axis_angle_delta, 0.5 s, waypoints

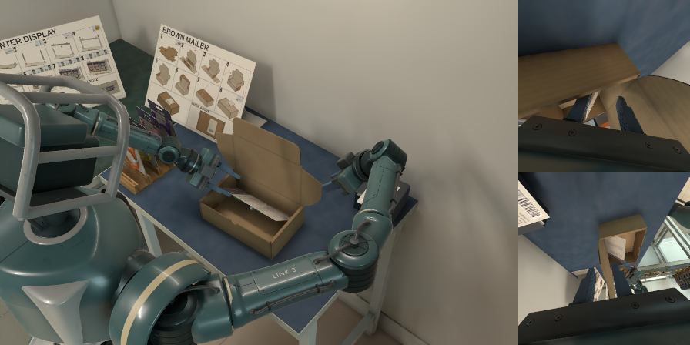R 602 -185 230, 1 63 -78, -100 0 -1, 29. L 547 111 84, 44 -62 -65, 83 1 55, 46. Base. Camera -162 -605 1158, 53 45 -72, 62 -79 -4

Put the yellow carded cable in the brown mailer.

right position: 0.0 0.0 0.0
left position: 1.4 0.0 1.0; rotation: 0.82 0.00 0.57 32.8
base: 0.0 0.0 0.0
